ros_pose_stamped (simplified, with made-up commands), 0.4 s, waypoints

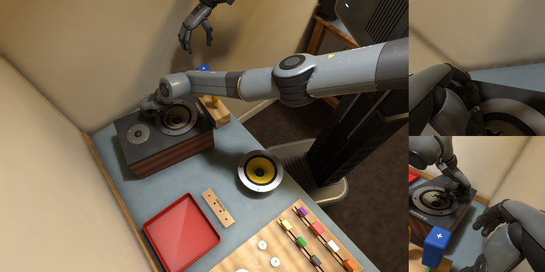R 494 -296 273, 2 25 -97, 96 26 9, 64, tips 17 6 123, 27 87 125, 6 87 125, -16 87 121. L 689 -121 158, 0 0 -100, -90 44 0, 4, tips 17 -32 108, 25 -61 110, 6 -44 75, -13 -40 66. Base. Camera 558 442 928, -2 -48 -87, -98 19 -9
right_pose: {position: {x: 0.4938, y: -0.2963, z: 0.2734}, orientation: {x: -0.598, y: -0.791, z: -0.108, w: 0.066}}
right_gripper: {position: 0.0644}
right_thumb: {thumb_x: 0.0170, thumb_y: 0.0064, thumb_z: 0.1234}
right_index: {index_x: 0.0273, index_y: 0.0873, index_z: 0.1248}
right_middle: {middle_x: 0.0056, middle_y: 0.0873, middle_z: 0.1247}
right_ring: {ring_x: -0.0162, ring_y: 0.0869, ring_z: 0.1209}
left_pose: {position: {x: 0.6894, y: -0.1208, z: 0.1577}, orientation: {x: 0.530, y: -0.848, z: 0.000, w: 0.001}}
left_gripper: {position: 0.0043}
left_thumb: {thumb_x: 0.0170, thumb_y: -0.0317, thumb_z: 0.1079}
left_index: {index_x: 0.0252, index_y: -0.0612, index_z: 0.1096}
left_middle: {middle_x: 0.0056, middle_y: -0.0437, middle_z: 0.0745}
left_ring: {ring_x: -0.0131, ring_y: -0.0404, ring_z: 0.0662}
base: {forward: 0.0000, left: 0.0000, turn_left: 0.000}

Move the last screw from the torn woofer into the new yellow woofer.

right_pose: {position: {x: 0.4940, y: -0.2958, z: 0.2734}, orientation: {x: -0.598, y: -0.791, z: -0.108, w: 0.066}}
right_gripper: {position: 0.0650}
right_thumb: {thumb_x: 0.0170, thumb_y: 0.0067, thumb_z: 0.1237}
right_index: {index_x: 0.0274, index_y: 0.0873, index_z: 0.1244}
right_middle: {middle_x: 0.0056, middle_y: 0.0875, middle_z: 0.1247}
right_ring: {ring_x: -0.0161, ring_y: 0.0863, ring_z: 0.1208}
left_pose: {position: {x: 0.6891, y: -0.1199, z: 0.1567}, orientation: {x: 0.530, y: -0.848, z: 0.000, w: 0.001}}
left_gripper: {position: 0.0000}
left_thumb: {thumb_x: 0.0170, thumb_y: -0.0378, thumb_z: 0.1079}
left_index: {index_x: 0.0239, index_y: -0.0522, index_z: 0.1087}
left_middle: {middle_x: 0.0056, middle_y: -0.0437, middle_z: 0.0746}
left_ring: {ring_x: -0.0132, ring_y: -0.0404, ring_z: 0.0663}
